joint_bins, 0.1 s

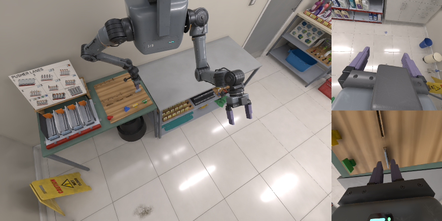R joints -39 44 -68 109 38 -50 -59, -79 -187 943, 0 0 -100, -98 -21 0, 24. L joints 33 2 -9 105 19 -86 -10, 674 220 1427, 78 0 -62, 0 -100 0, 94. Torso joints 738. Base. Camera 853 -270 2075, -46 20 -87, 33 94 4

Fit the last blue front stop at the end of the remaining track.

128 127 128 127 128 128 128 65 128 128 128 128 128 128 128 255 128 128 128 128
